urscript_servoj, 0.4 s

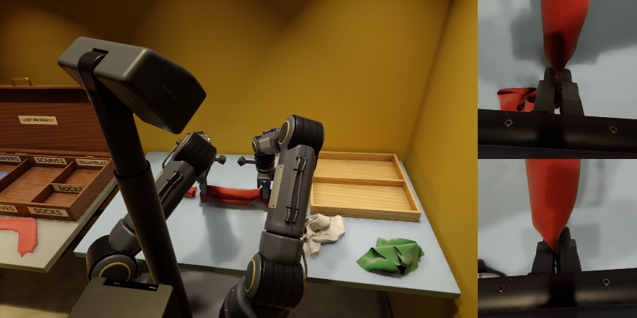R joints -9 45 3 84 -26 57 -64, 537 -134 858, 0 0 -100, 100 -1 0, 5. L joints -48 70 -69 81 -134 -66 71, 543 111 858, 0 0 -100, -100 0 0, 5. Torso joints 465. Base. Camera -358 -233 1634, 81 17 -56, 16 -98 -7
servoj([-0.1484, 0.7918, 0.0478, 1.4700, -0.4553, 0.9920, -1.1101]) # right
rq_move(245) # right
servoj([-0.8465, 1.2193, -1.2114, 1.4185, -2.3358, -1.1585, 1.2379]) # left
rq_move(243) # left
set_torso([0.465])
set_base([0.000, 0.000, 0.0000])

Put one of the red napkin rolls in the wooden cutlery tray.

servoj([-0.1351, 0.6987, 0.0565, 1.5132, -0.4446, 1.0382, -1.1369]) # right
servoj([-0.9344, 1.1752, -1.2485, 1.4561, -2.3642, -1.2035, 1.2737]) # left
set_base([0.000, 0.000, 0.0001])
